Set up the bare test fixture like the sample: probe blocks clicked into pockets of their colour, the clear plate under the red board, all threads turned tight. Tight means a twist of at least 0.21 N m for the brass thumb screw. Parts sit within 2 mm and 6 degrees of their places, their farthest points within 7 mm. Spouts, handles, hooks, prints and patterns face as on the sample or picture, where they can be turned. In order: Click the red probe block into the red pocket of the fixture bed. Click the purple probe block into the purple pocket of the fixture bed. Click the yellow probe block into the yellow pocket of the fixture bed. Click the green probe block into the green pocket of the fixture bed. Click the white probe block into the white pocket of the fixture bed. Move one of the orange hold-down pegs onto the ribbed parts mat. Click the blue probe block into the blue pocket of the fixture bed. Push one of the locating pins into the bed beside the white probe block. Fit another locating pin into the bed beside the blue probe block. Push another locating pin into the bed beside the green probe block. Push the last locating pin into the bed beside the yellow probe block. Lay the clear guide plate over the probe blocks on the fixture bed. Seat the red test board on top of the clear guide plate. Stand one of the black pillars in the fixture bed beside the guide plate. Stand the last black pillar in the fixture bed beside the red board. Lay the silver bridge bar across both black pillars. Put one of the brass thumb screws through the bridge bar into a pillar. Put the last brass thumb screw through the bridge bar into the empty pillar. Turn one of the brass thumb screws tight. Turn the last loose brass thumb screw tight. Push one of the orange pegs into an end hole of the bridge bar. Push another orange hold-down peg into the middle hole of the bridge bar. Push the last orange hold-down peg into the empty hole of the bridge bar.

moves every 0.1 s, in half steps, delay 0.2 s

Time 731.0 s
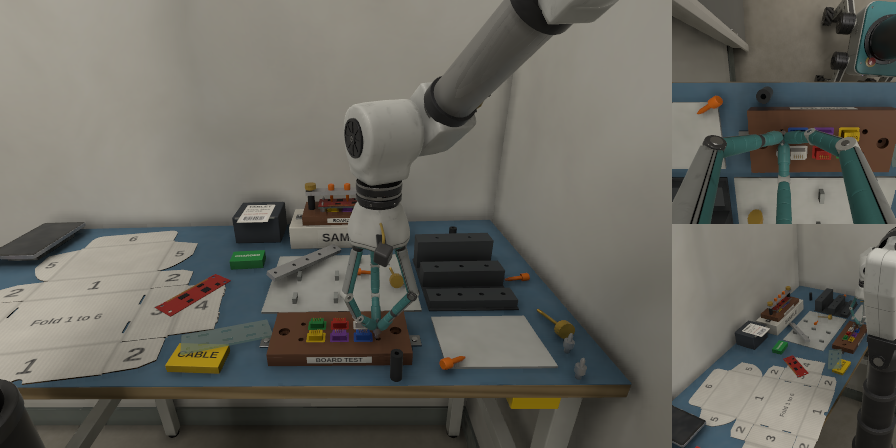C524 R514595369500600505415498552003t500492699i506503699m493504699e545463306

R498508499
Rt500505498i498499499
Ri497498499
Rt500507498m507493497
hold
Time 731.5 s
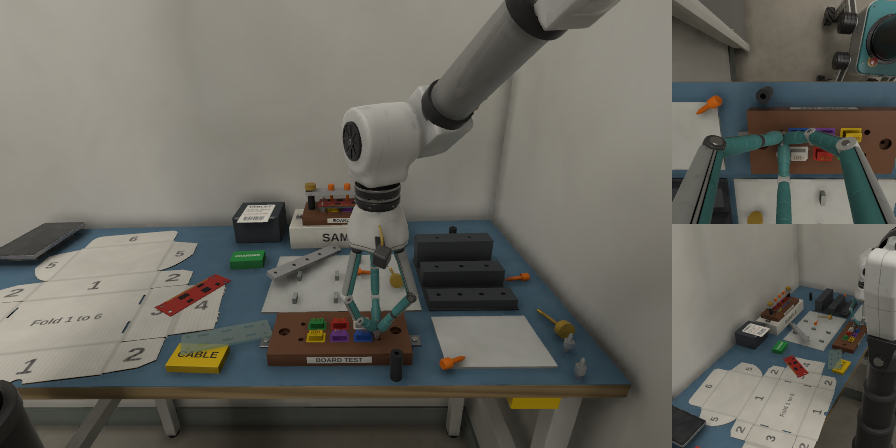C524 R514595369501600505415498553002t500492699i505503699m493504699e545464307

hold
R498504499
R498500499
R498496499
R498492499
R498490499
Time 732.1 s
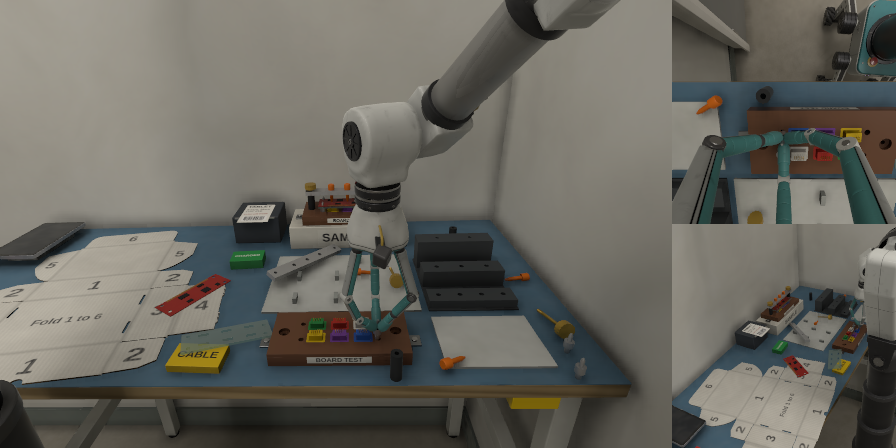C524 R514595369501600504415498553002t500492699i505503698m493504699e545464307

R498488499t500504498i499499500m506494497
hold
hold
hold
hold
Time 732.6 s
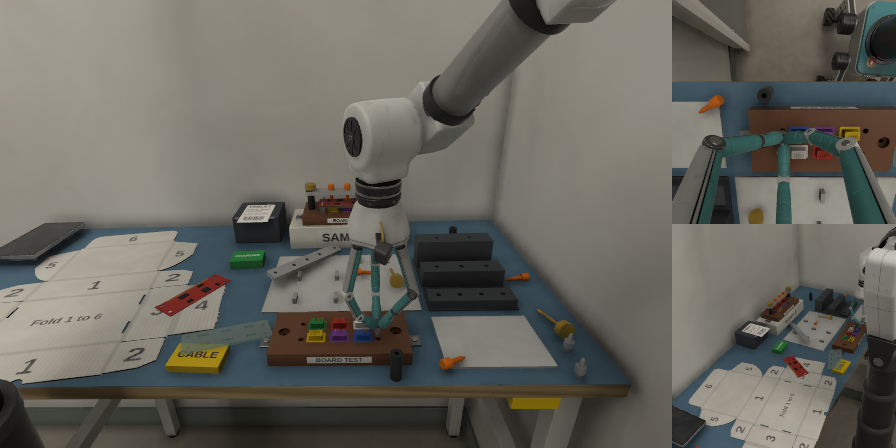C524 R514594369501600504415498553002t500492699i506503699m493504699e545463306

hold
hold
R496498499
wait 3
R498498499498500501500
R498500499
R498502501496500501500
R498504499
R498506499
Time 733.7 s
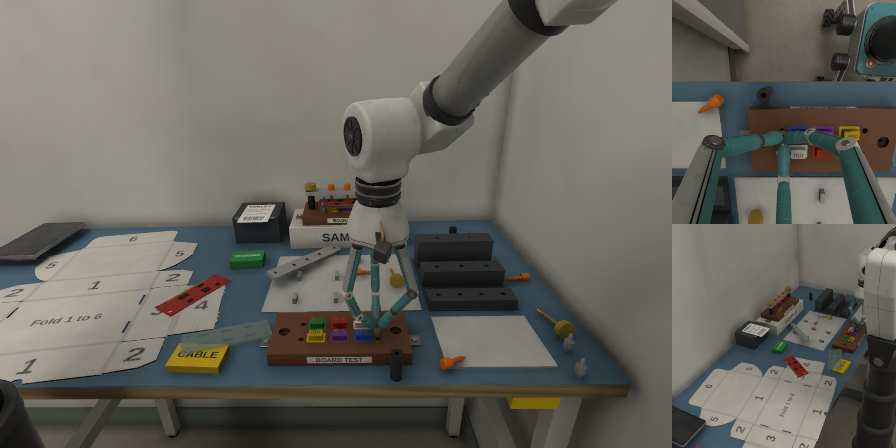C524 R514594369500600504415498553002t500492699i506503699m493504699e545464306

R499508496
R497508497
R498506499
R498506499
Rt500505499i497498499m507494497
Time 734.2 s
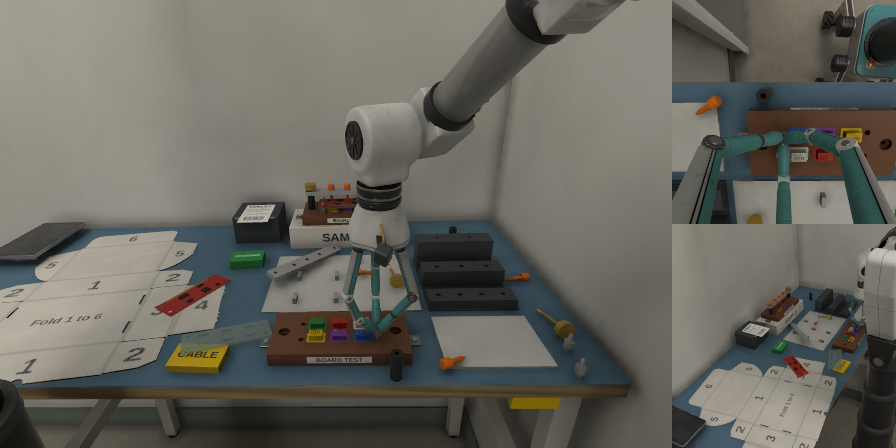C524 R514596369500600502415499553002t500492699i506503699m493504699e545465307

Rt500506499m508493497
Ri496497498
hold
Rt499506498
Ri497498499
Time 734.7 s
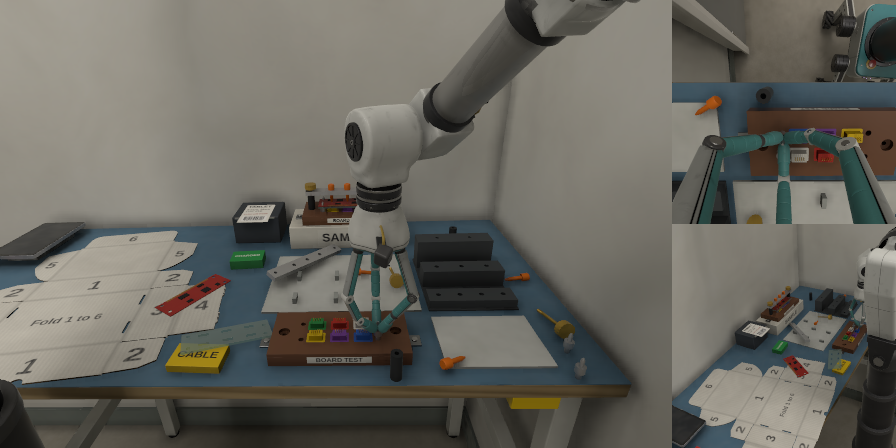C524 R514596369500600502415499553002t500492699i505503699m493504699e545465308

R498504499t499511496i491495497m513490494
R496508499498500501500t499516494i484491493m518486491
R496512499t499516494m519485490
R498520499496500499500t499515494
R498524499t499515494
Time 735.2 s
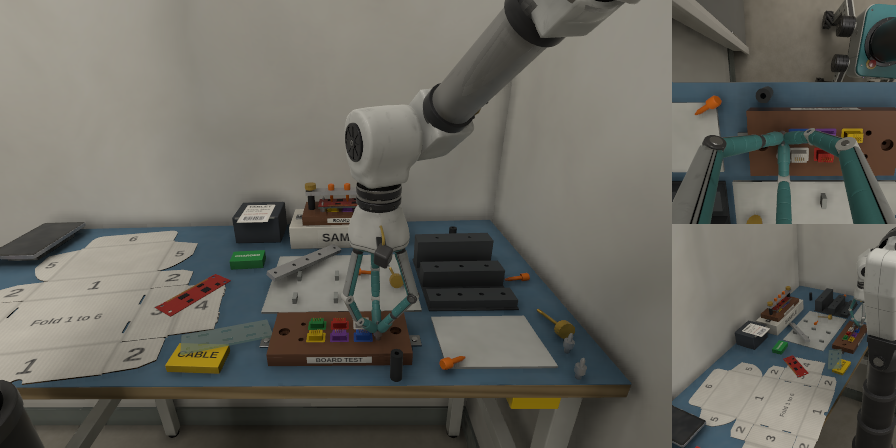C524 R514596369500600502415499553001t500493698i505503699m493504699e545466308

R498528499
R498528499
R498530499i481490491m520489491
R499530498
R499530498
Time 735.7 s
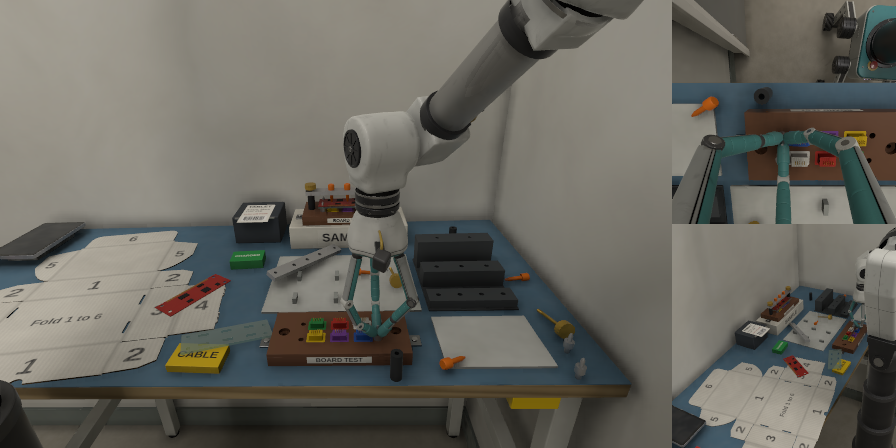C524 R514599369501600501415500553001t500492698i505502698m493503698e545468309

hold
hold
R498514499t500514496i483491493m518490493
R498500499t500513496i484492493m517491493
R498498499t500509498i489494496m513493496
R498496499t500501500i499500499m503499499
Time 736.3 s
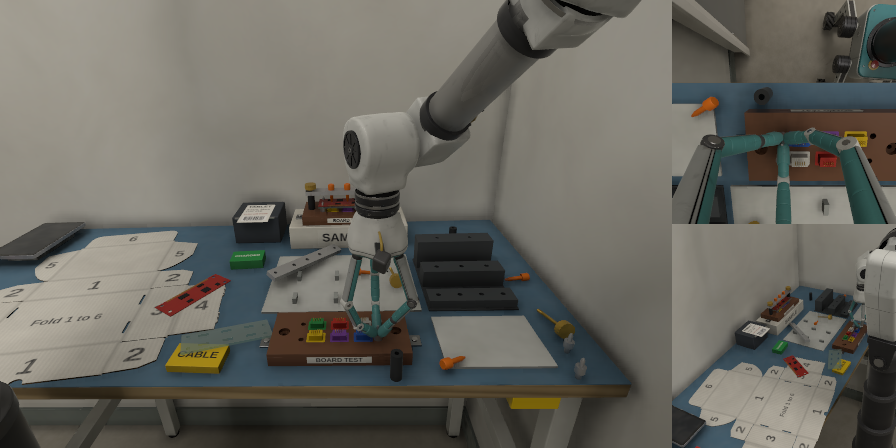C524 R514599369501600501415500553001t500492698i505502698m493503698e545468309

R498488499t500492501i508505501m495503501
R496478499t500491501i510505501m493504501
R496468499t500492501i509505502m492504501
R496464499t500498501i503502501m497502501
hold
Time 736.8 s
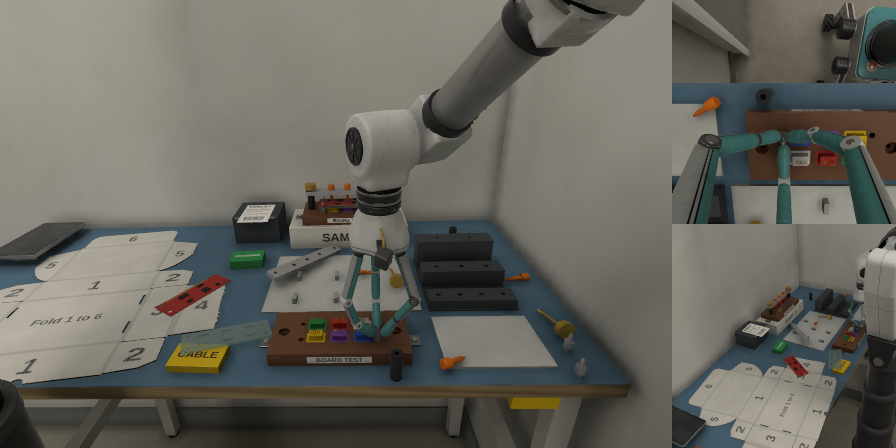C524 R514597369500600500415500553013t500486699i511506699m489506699e545467309

R498484499t500501500m501499500
hold
hold
hold
R506498498498494499500t500498500i501501500m499501500
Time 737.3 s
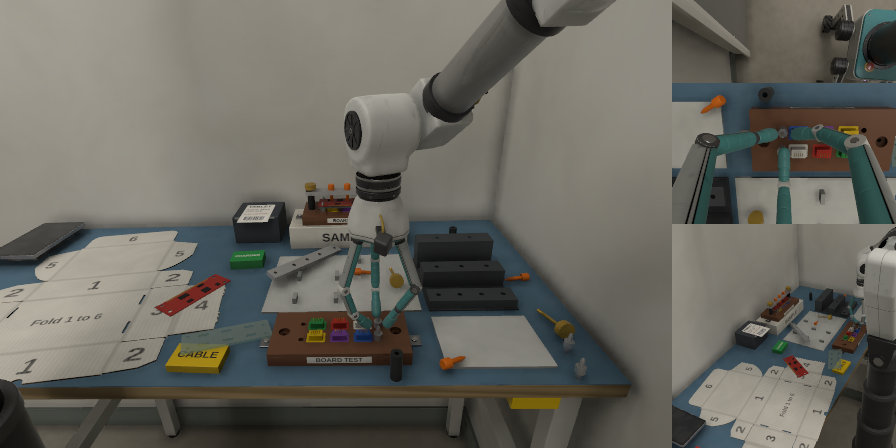C524 R514593369500600500415500553019t500484700i514508700m486508700e545464307

R520498498497488497500
R543496497494476493500
R564496497493466490500
R587494497490458488500
R599494497490454488500
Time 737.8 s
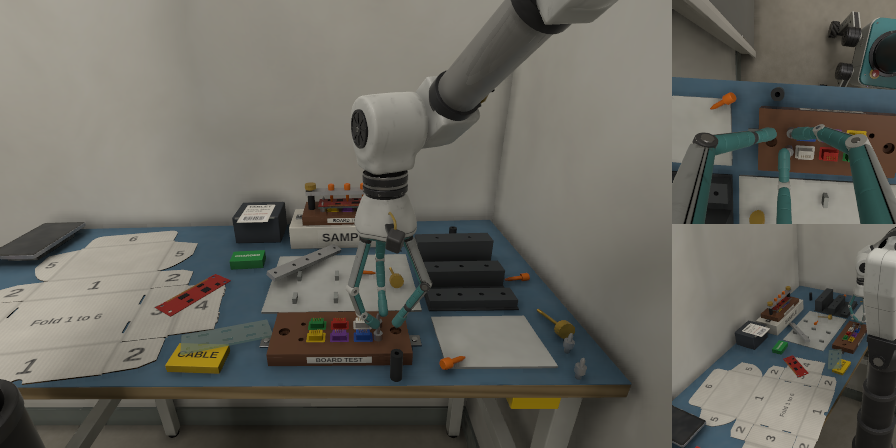C524 R518593369502600498411503545022t500482700i515509700m485509700e545464307

R611492496488452489500
R618492496486452488500
R624492496486452488500
R626494495484452488500
R628494495484452490500
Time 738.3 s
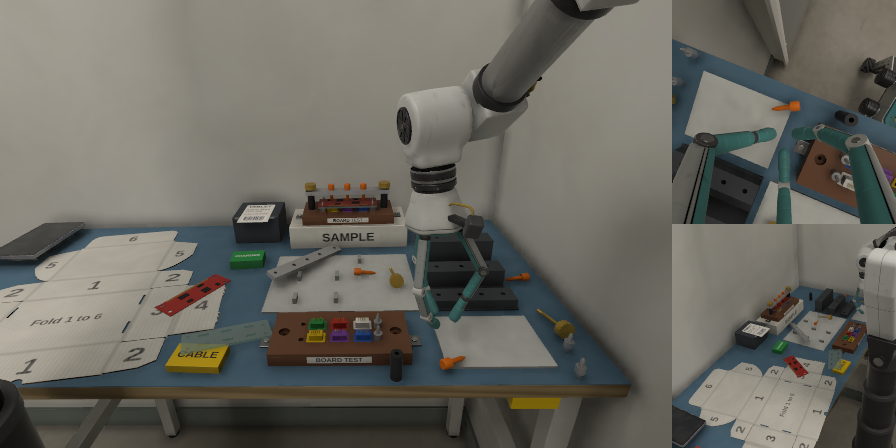C524 R541592368512599492402513514022t500482700i515509700m485509700e545462306

R624496496483452491500
R620498497483452491500
R614502497481452491500
R605506495481454491500
R593508495481456491500
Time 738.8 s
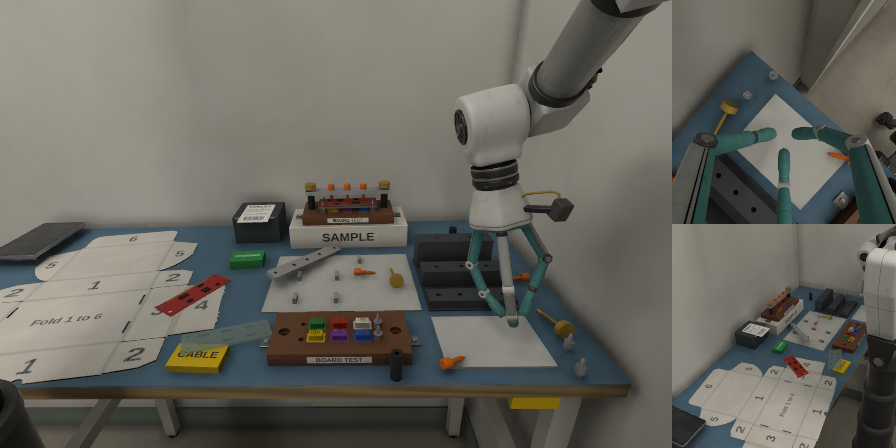C524 R568591367521597486404518479022t500482700i515509700m485509700e545464308

R568508496484464494500
R548504498488474495500
R527502498493484496500
hold
hold
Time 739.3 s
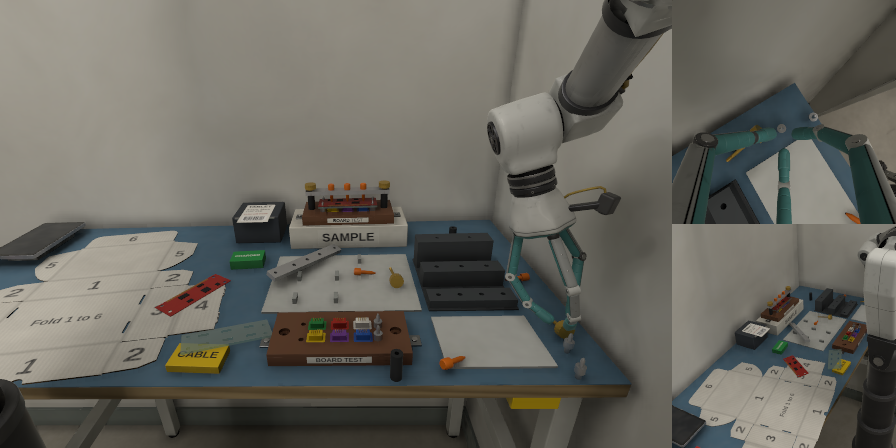C524 R585593366529594481414517453022t500482700i515509700m485509700e545469311

hold
hold
R497508497
R499518496
R502534493
R504542493
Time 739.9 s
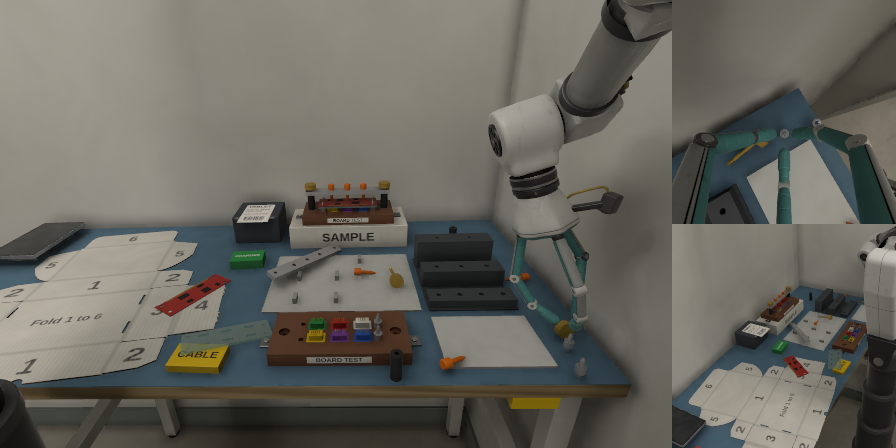C524 R586594366531593481415518450022t500482700i515509700m485509700e545470311

R506544492
R504538493
R503526495
R501516496
hold
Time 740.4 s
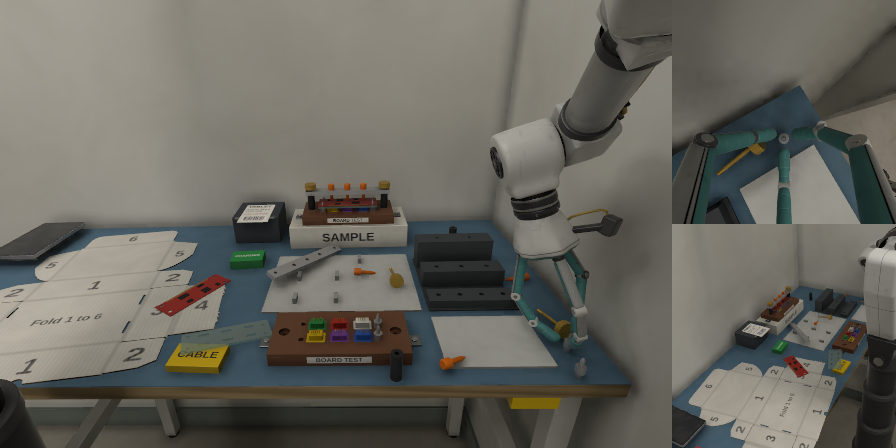C524 R587602365530593481415518451022t500482700i515509700m485509700e545475314

hold
hold
R496498499
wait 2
Rt500505500i495497500m505497500
hold
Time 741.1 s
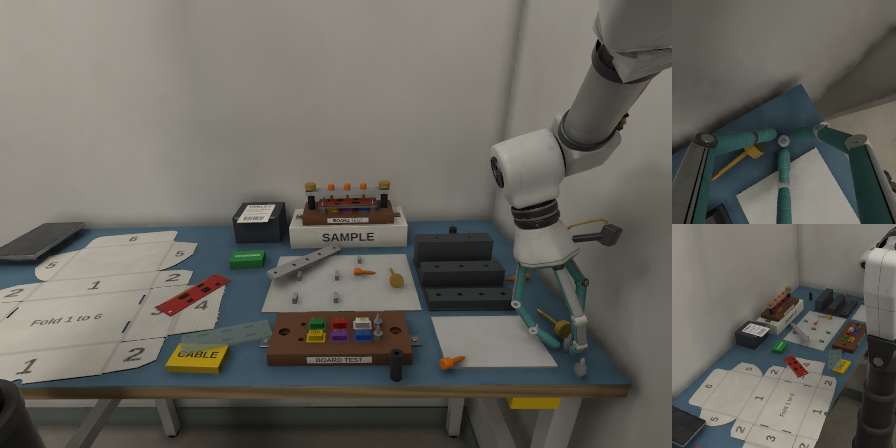C524 R588604365531593481415518451022t500482700i515509700m485509700e545476314

Rt500505500i495497500m505497500
Rt500501499i499499499m502499499
Rt500505498i494496497m507496497
Rt500508497i489493495m511494495
R495492497i490494496m510494496
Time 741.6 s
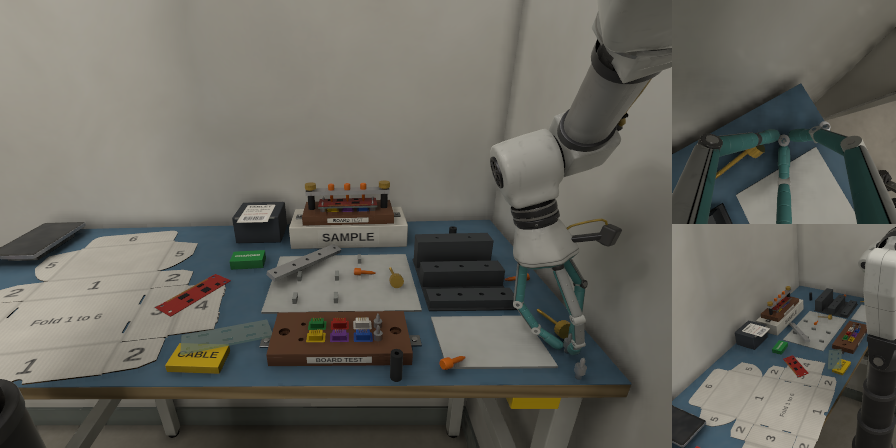C524 R587604365531593481415518451013t500487699i511507700m489506700e545476314

R489482499
R473468502500498500500m508495497
R451452504500496500500
R425442508500494500500
R399438512500492500500
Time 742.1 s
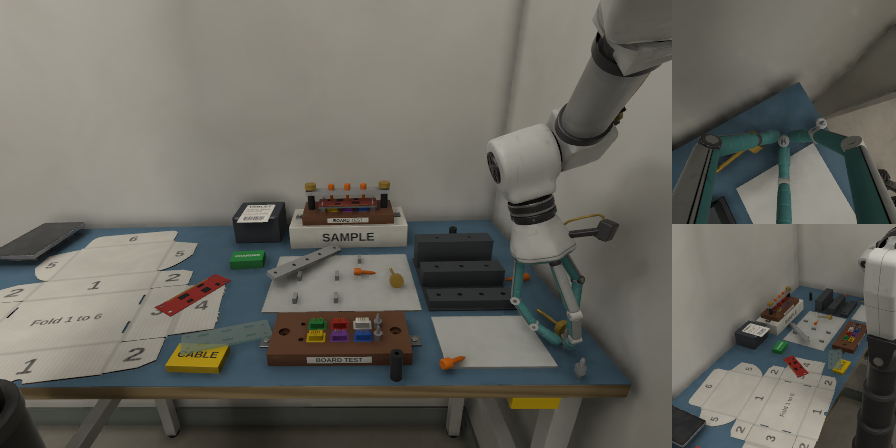C524 R585602365531593481415518450010t500488699i510506699m491505699e545475314

R381442513501492502500
R369450514501490502500
R365458516500490500500
R361466517498490501500
R361474517498492501500
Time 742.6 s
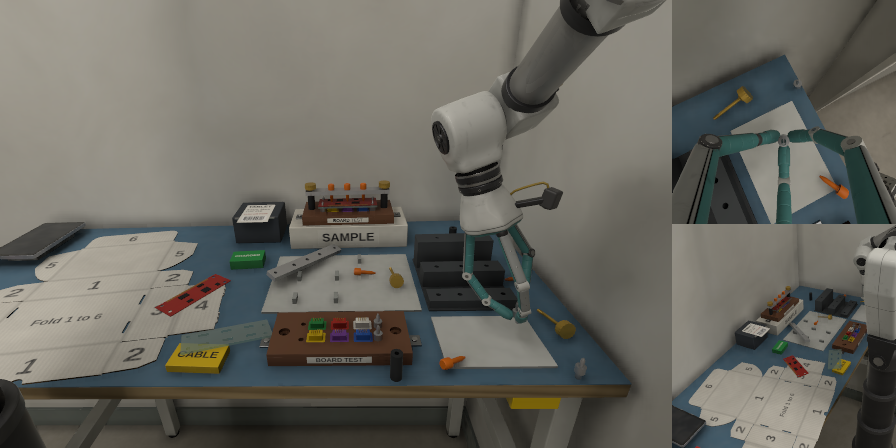C524 R564591368531594484418518445010t500488699i510506699m491505699e545467310

R361478517498492501500i492493497
R358484515500492500500
R358488515500492500500
R358494515500492500500e495556545
R358500515498492501500
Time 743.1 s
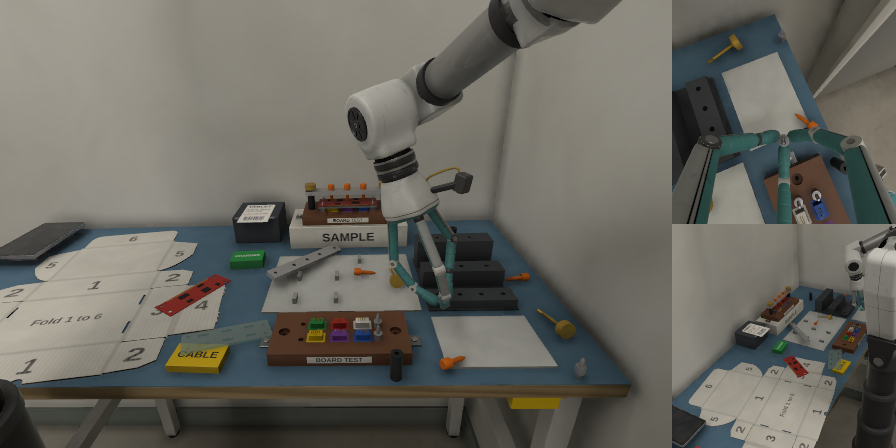C524 R536586372533593485422518440010t500488699i510506699m491505699e545472313

R359504517498490501500
R359508517500490500500
R360514515500490500500
R362522514500490500500
R372528513500490500500
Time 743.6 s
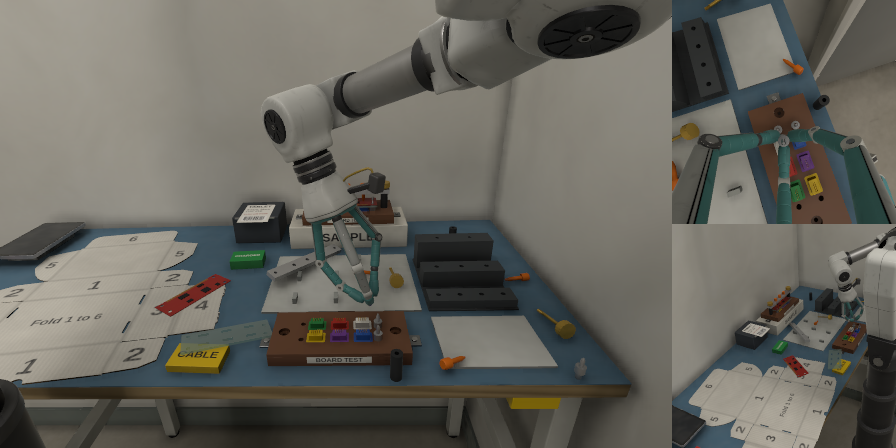C524 R508587376533593487426518435010t500488699i510506699m491505699e543487325

R389536513500492500500
R417536508500494500500
R447532505
R471524500
hold
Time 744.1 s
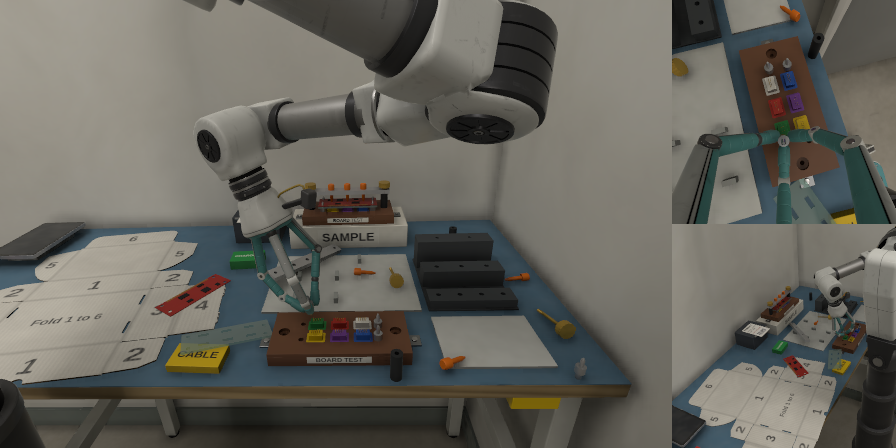C524 R485594379534593489430518431010t500488699i510506699m491505699e534505340

hold
hold
hold
R499498498501498502500
R499500498501498504500
R501500498504500505500
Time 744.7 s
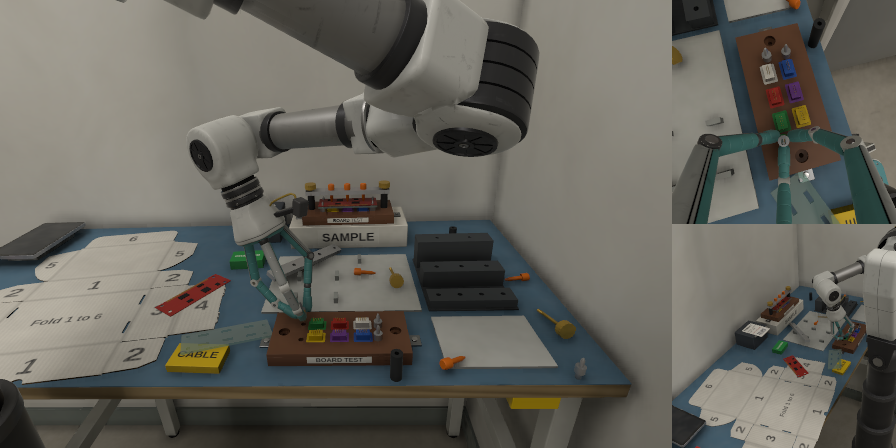C524 R483597380534593489430518431010t500488699i510506699m491505699e531508342

R501502498504500507500
R501504498
R499506498
R498506499
R498506499
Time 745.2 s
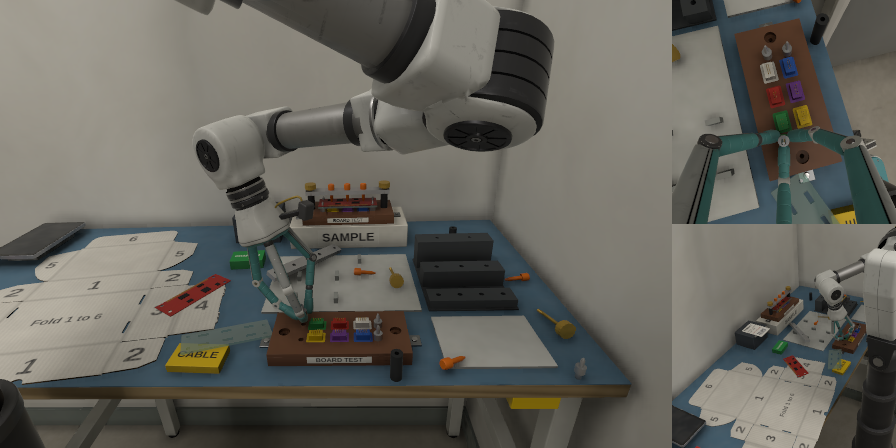C524 R483598380531595491430516430010t500488699i510506699m491505699e533507339

R498506499
R498504499
Rt500508497m507494497
hold
hold
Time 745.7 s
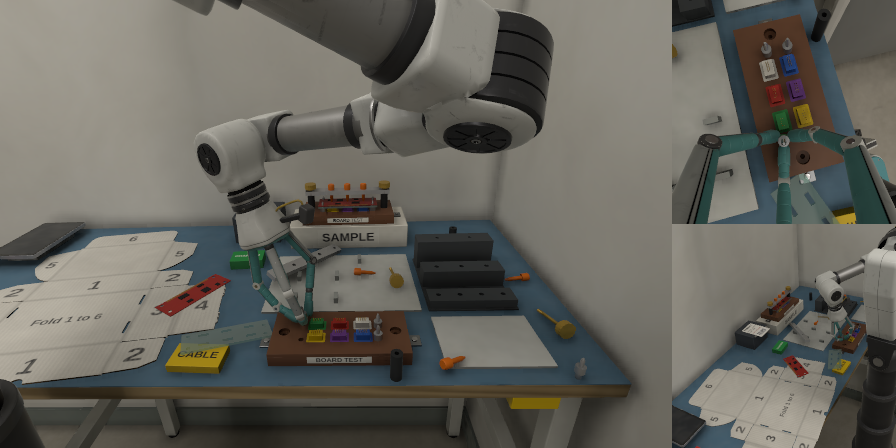C524 R483599380530595491430516430010t500488699i510506699m491505699e533507339

R498500499t500504499i495496498m503497499
R498496499t500500501i500500501m501500500
R496486499501500504500t500499500i501500500m499501500
R498476499502500508500
R501462498505500515500t500500499i500500499
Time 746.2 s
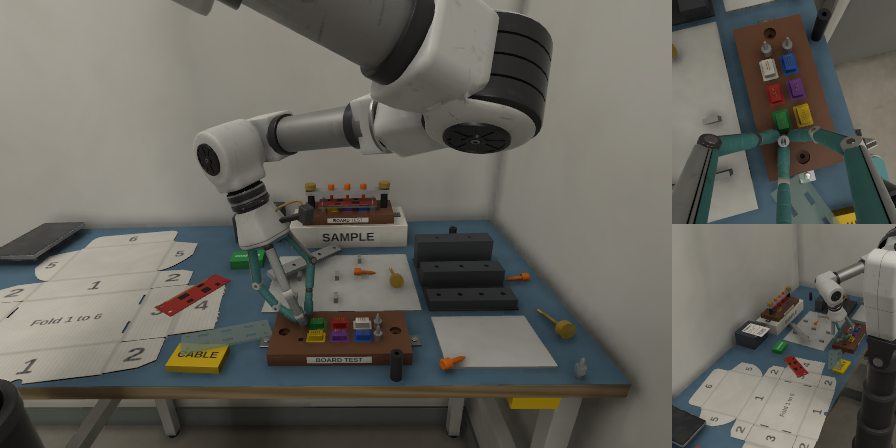C524 R483599380530595491430516430011t500487699i511506700m491505699e533507339

R505454496507500525500t500499500i501501500m499501500
R509458495510502534500t500497500i502501500m498501500
R511468495512502540500t500498500
R511480495511500536500i502501500m497501500
R508488498509500529500m497501500
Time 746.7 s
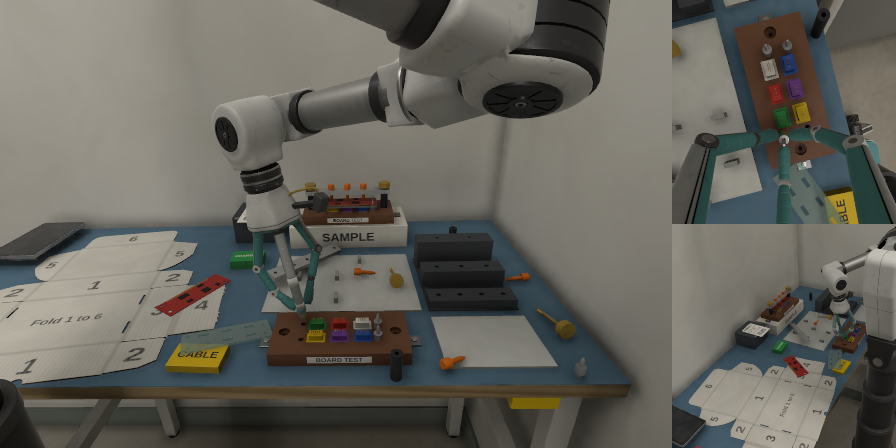C524 R483592380516599495428508431016t500484699i513507699m489507699e538498332

hold
R500496500t500499501
hold
Rm500501500
hold
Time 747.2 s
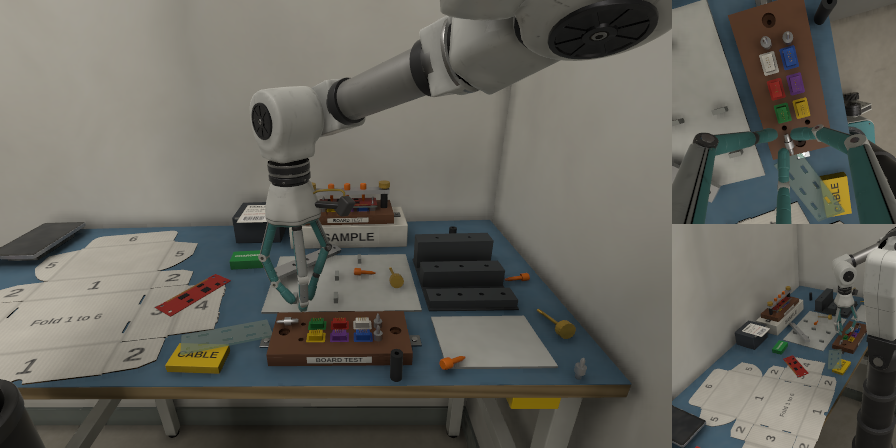C524 R484591380500600500427500431020t500483699i514508699m486508699e543487322

hold
R495498497499496498500t500498500i502501500m498501500
R493498498500490492500
R489498497500482485500i502501500
R487498498498474480500
R483498499497468476500
R483498499496464472500
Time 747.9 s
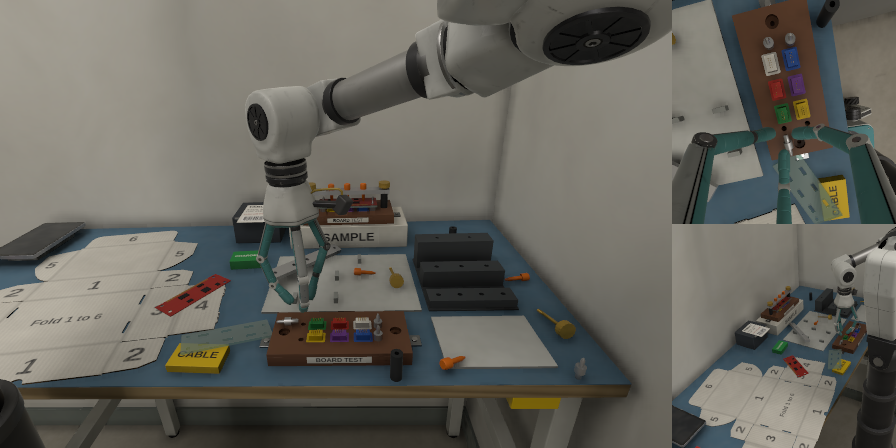C524 R483591379503600500430502428024t500481700i516509699m484509699e542488324

R481498499495464470500e476546553
R481498499493464469500
R481498499493464469500
R480500498490464467500
R480500498488464468500
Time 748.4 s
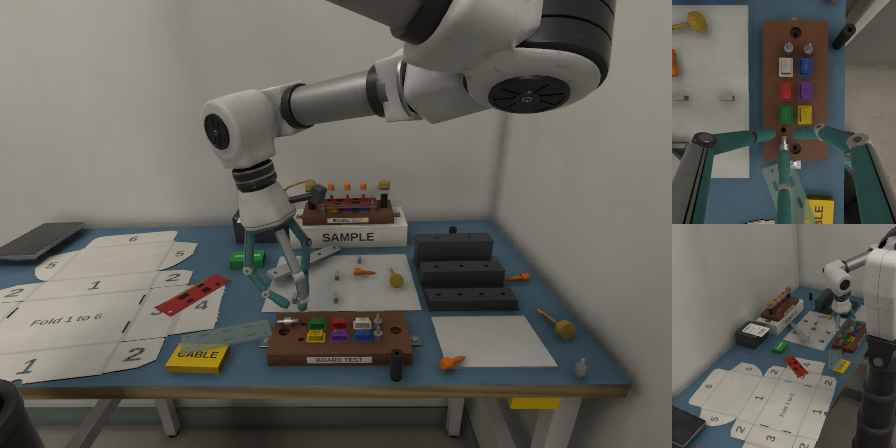C524 R482591379522598500451511414025t500481700i516509699m484510699e538498334

R479500498486464469500
R479500498484464469500e455538566
R479502498484466469500e454526575
R479504498482466468500e451514586
R479504498480468468500e445498600
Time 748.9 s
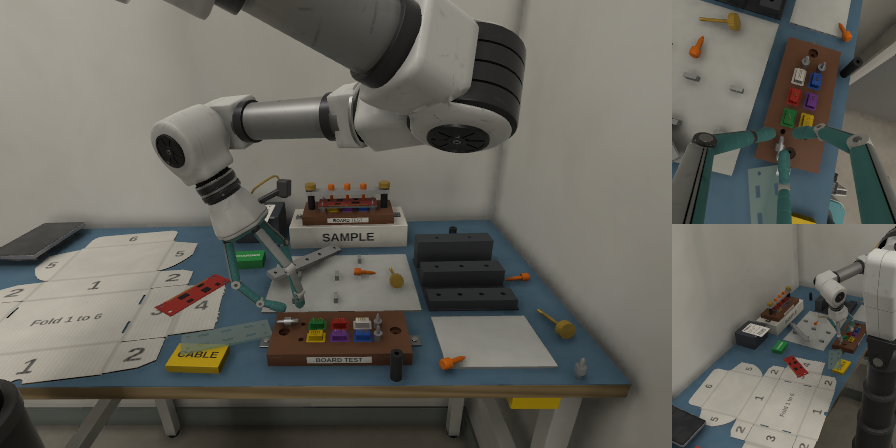C524 R479591379543591500477511403025t500481700i516509699m484510699e529509347

R479504498478468469500e437478617
R480504498478470469500e429464626
R483504499476470470500e419458625
R485504498476472468500e411464614
R485506498474474468500e405470602
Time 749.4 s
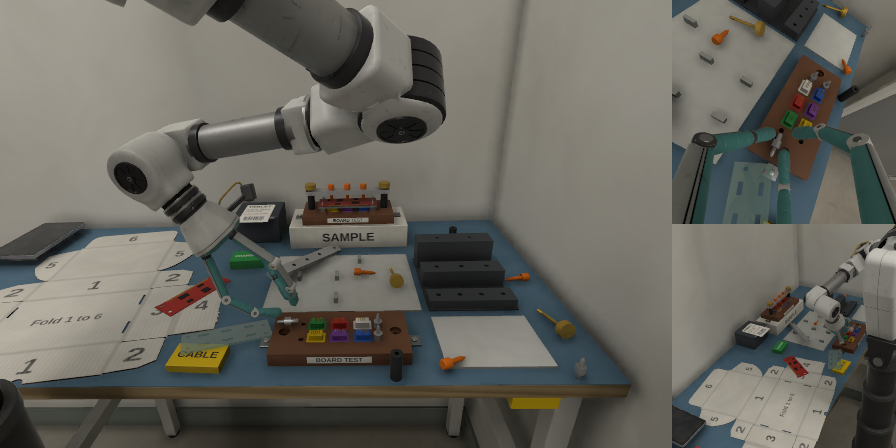C524 R476591379561579500501499400025t500481700i516509699m484510699e516509369

R487506498474474468500e401480588
R485508498472476469500e400486576
R485510498472476469500e400494564
R485510500472480471500e404500550
R487510500473482473500e413502539
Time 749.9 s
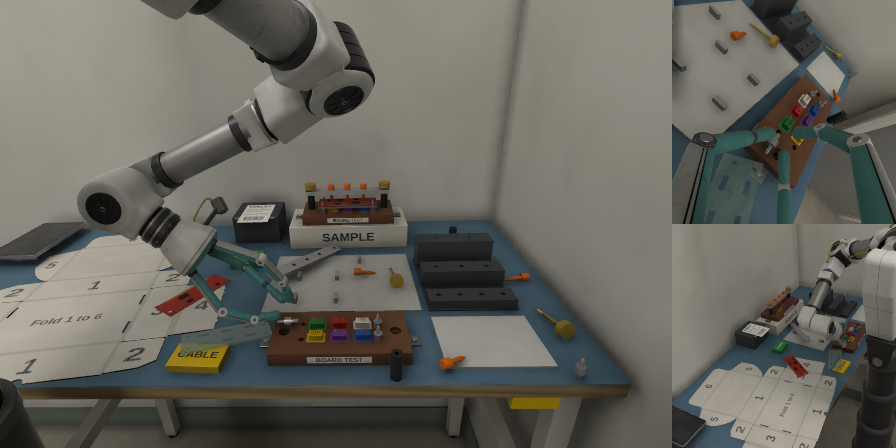C524 R475592379577564501519479404025t500481700i516509699m484510699e496504390

R489506499477486478500e430500530
R493504498483490484500e446498521
R495502497
hold
R497500497498498499500
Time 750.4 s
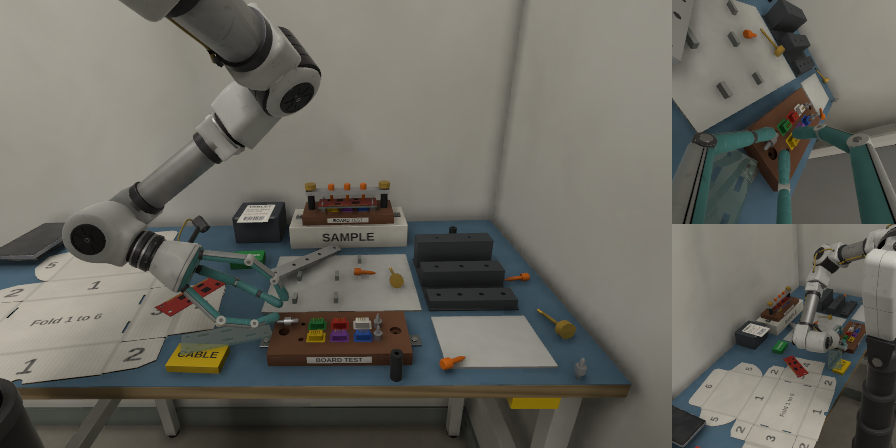C524 R473593379587549501524458412025t500481700i516509699m484510699e478505398

hold
hold
hold
R504504499500502500500e501496502
R510512499e497492505
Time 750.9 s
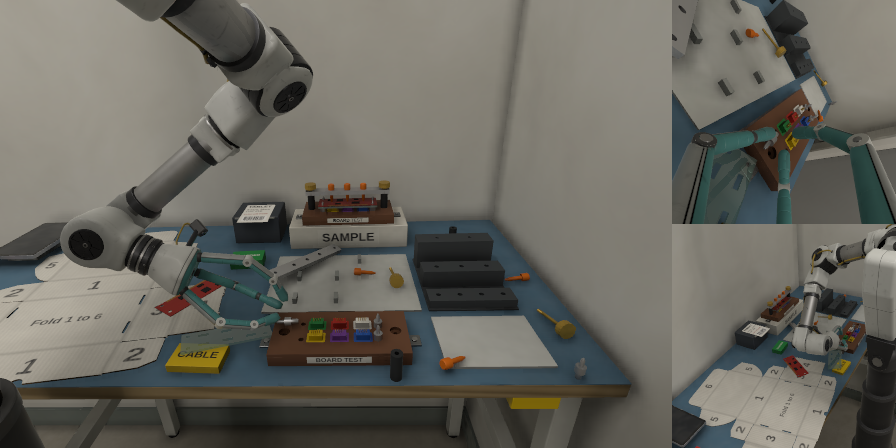C524 R473594379588548501525456414025t500481700i516509699m484509699e476505399

R516520499502504499500e493490506
R518526499e495494504
R516524499
R512520498
R506514498
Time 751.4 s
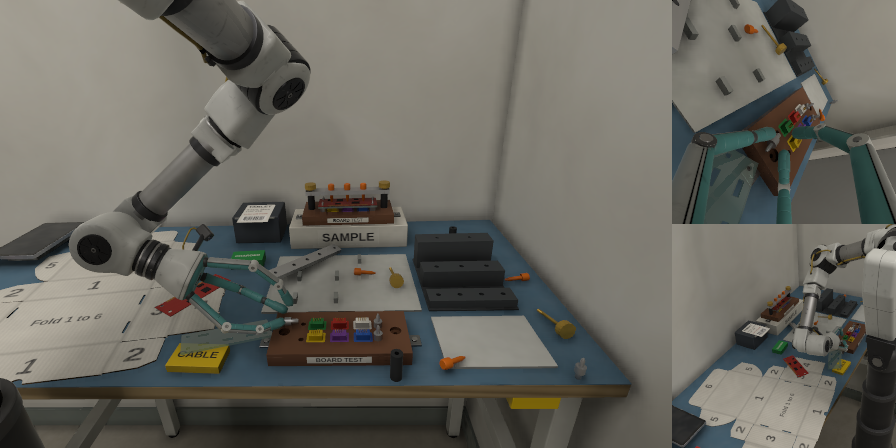C524 R476597379588547500523456413025t500481700i516509699m484510699e475504400

hold
hold
R498502499
hold
hold
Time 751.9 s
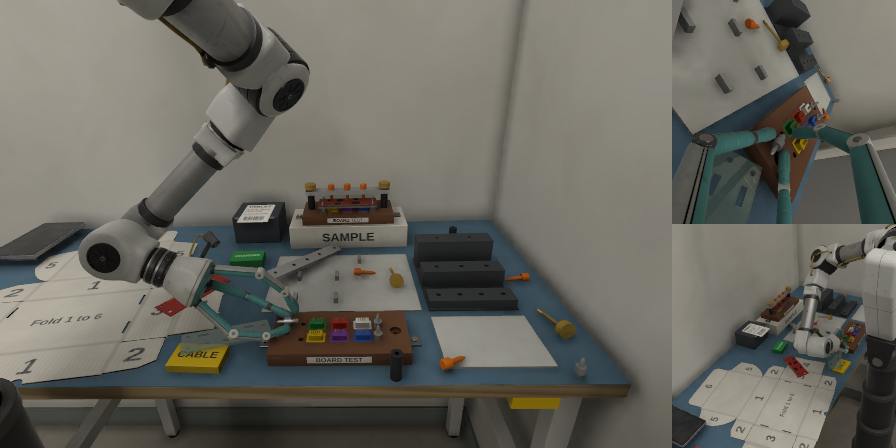C524 R477600379588547500523456413024t500483699i516509699m484509699e475505399

Rt500497500
hold
Rt500503500i496498500m503498500
Rt500502501
Rt500502501i496498500m499500500
Rt500503501i496498500
R499498498t500504500i496498500
Rt500501499i498499499m502498499
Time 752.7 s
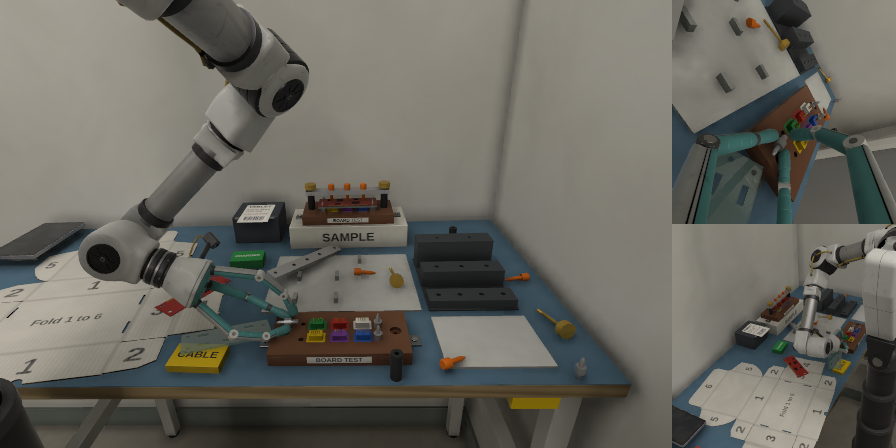C524 R477600379588547500523456413018t500486699i512507699m485509699e475505399

Rt500505498i493496497m509494498
Rt500503499i496497498m506496499
R498494499498500501500
R500488500496498501500m506496498
R500482500490496503500
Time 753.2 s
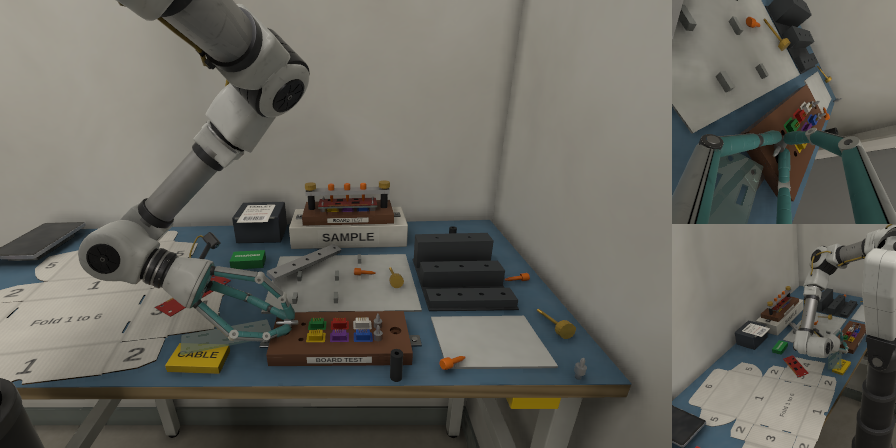C524 R477600379588548499523456413009t500490699i506503697m486508699e475505399

R500476500483492505500t500503499i499500500m505496499
R500476500473488508500t500504499i497499500
R502480499466484510500i497499499m506496498
R502486499460482512500
R502488499458480515500m506495497
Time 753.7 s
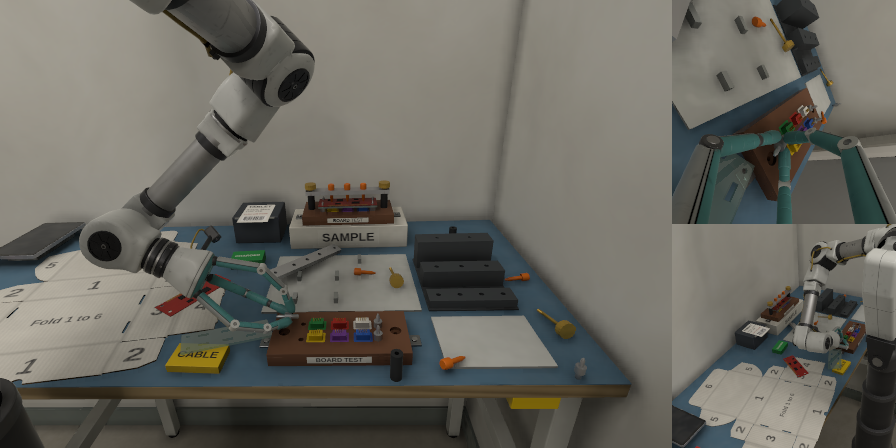C524 R477597379586551498529448420009t500489699i505503698m487508699e477501400

R502488499458480515500
R502488499458478515500
R504490501459478517500
R504490501459476517500
R504490501459476517500
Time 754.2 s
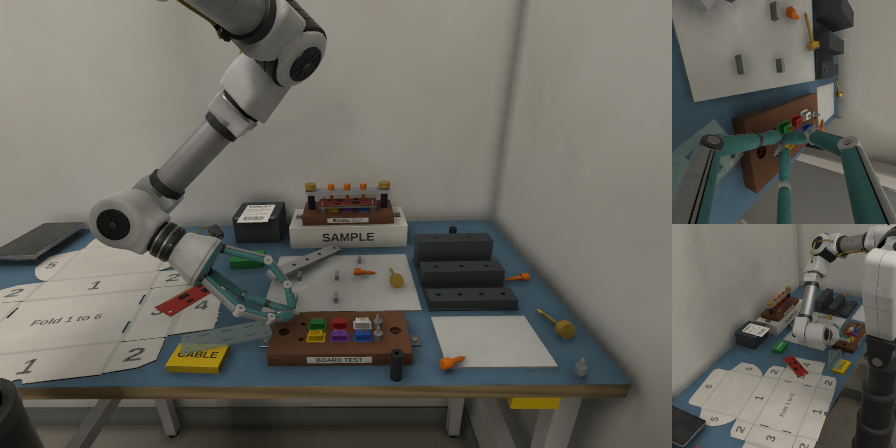C524 R478595379581558495545431443008t500489699i505502697m487508699e482494401

R504492499459476517500
R504492501460476518500
R504492501460474518500
R504492501462474518500t500505498i499499500m505494498e540474488
R502492501462472518500e550486479
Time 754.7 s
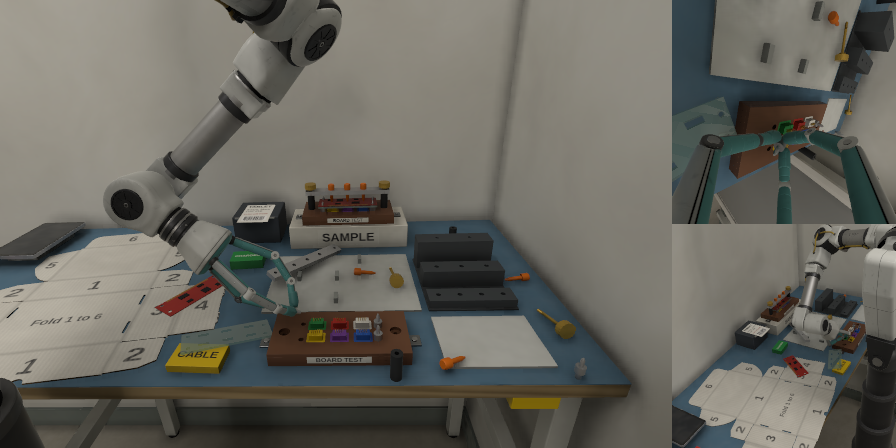C524 R479594380575566490562426473008t500489699i505502697m487508699e487487401

R504492501464472519500e551486476
R504492501464472519500e549484477
R504494501464472519500e553496469
R504494501464470519500
R504494501466470521500
